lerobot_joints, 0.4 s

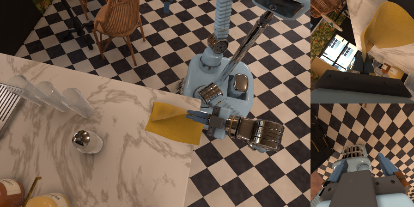R joints -21 8 2 74 -19 105 19, 424 -202 890, 0 0 -100, 0 -100 0, 94. L joints -42 -52 -12 78 -33 91 10, 197 488 1029, 88 -19 -43, 0 92 -40, 6. Torso joints 235. Camera 275 695 1581, 9 -36 -93, -97 -25 0
{"right_j1.pos": -20.9, "right_j2.pos": 8.1, "right_j3.pos": 1.9, "right_j4.pos": 74.5, "right_j5.pos": -19.3, "right_j6.pos": 104.7, "right_j7.pos": 19.0, "right_grip.pos": 100, "left_j1.pos": -42.5, "left_j2.pos": -51.8, "left_j3.pos": -12.1, "left_j4.pos": 77.6, "left_j5.pos": -33.4, "left_j6.pos": 90.7, "left_j7.pos": 10.5, "left_grip.pos": 7, "t1.pos": 235.1}

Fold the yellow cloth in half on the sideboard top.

{"right_j1.pos": -20.9, "right_j2.pos": 8.1, "right_j3.pos": 1.9, "right_j4.pos": 74.4, "right_j5.pos": -19.3, "right_j6.pos": 104.7, "right_j7.pos": 19.0, "right_grip.pos": 100, "left_j1.pos": -43.8, "left_j2.pos": -52.3, "left_j3.pos": -13.1, "left_j4.pos": 76.7, "left_j5.pos": -33.4, "left_j6.pos": 91.3, "left_j7.pos": 11.7, "left_grip.pos": 0, "t1.pos": 235.0}
